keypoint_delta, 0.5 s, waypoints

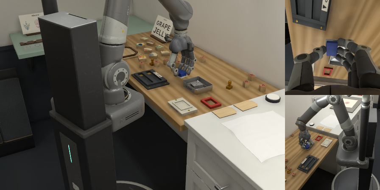R 164 632 1409, 2 100 2, 79 -3 61, 31, tips 0 -30 176, 30 23 178, 0 24 178, -30 22 178. Base. Camera 1539, -2 48 88, 100 3 0

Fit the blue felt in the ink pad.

R492500372509500510490501485t500509498i500496499m500496499r500495498 B500500500
